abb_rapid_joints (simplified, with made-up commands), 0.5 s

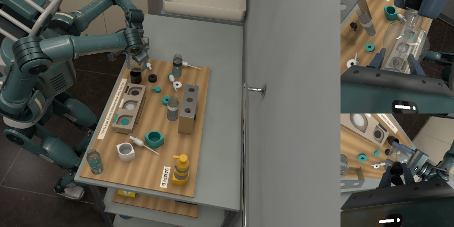R joints 148 5 -136 85 11 60 158, 412 82 291, -14 59 -79, -76 46 47, 29. L joints 110 65 -93 122 -62 58 -21, 400 124 195, 17 -65 -74, -97 -25 0, 61. Torso joints 261. Base. Camera 681 -761 1004, -9 63 -78, 98 18 3
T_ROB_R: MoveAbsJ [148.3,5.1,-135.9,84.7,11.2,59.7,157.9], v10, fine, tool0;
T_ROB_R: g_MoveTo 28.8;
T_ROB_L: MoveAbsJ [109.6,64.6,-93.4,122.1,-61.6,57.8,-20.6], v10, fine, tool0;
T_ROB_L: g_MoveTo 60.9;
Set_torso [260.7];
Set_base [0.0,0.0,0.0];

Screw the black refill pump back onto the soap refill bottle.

T_ROB_R: MoveAbsJ [149.4,3.9,-137.8,84.4,14.2,61.2,167.2], v20, fine, tool0;
T_ROB_R: g_MoveTo 79.3;
T_ROB_L: MoveAbsJ [109.7,64.5,-93.4,121.8,-61.6,57.9,-20.4], v10, fine, tool0;
T_ROB_L: g_MoveTo 51.3;
Set_base [0.0,-0.2,0.0];
